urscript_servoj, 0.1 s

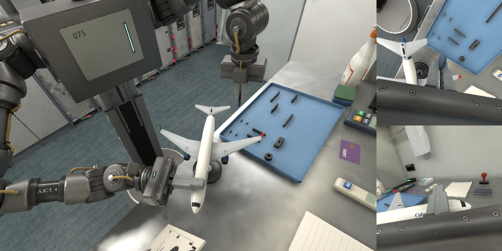R joints 63 31 -104 103 41 -20 -123, 619 -14 155, 73 68 10, 68 -73 0, 0. L joints 122 32 -116 112 -72 21 109, 494 241 199, 1 0 -100, 85 53 1, 5. Torso joints 803. Base. Camera 807 -120 574, -61 33 -72, 57 81 -11
servoj([1.0960, 0.5336, -1.8082, 1.7961, 0.7157, -0.3441, -2.1543]) # right
rq_move(255) # right
servoj([2.1291, 0.5614, -2.0329, 1.9592, -1.2566, 0.3639, 1.9045]) # left
rq_move(244) # left
set_torso([0.803])
set_base([0.000, 0.000, 0.0000])

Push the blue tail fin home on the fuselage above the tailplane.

servoj([2.1286, 0.5186, -1.9473, 2.1409, -1.2379, 0.3465, 2.2879]) # left
rq_move(255) # left
set_base([0.000, 0.000, 0.0002])
